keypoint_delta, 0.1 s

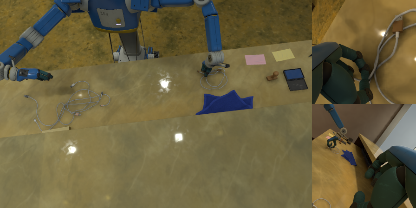R -586 929 509, 47 88 10, 88 -45 -15, 17, tips 17 24 107, 17 70 108, 6 43 74. L 255 1212 663, -14 89 -43, 12 -41 -90, 0, tips 17 -41 106, 23 -49 107, 7 -45 63. Base. Camera 1226, -4 93 36, 100 5 0

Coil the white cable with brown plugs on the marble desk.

R500500500504498499496502501t500500500i500500500m500500500 L500500500501498496499502504t501511501i495485501m500501509
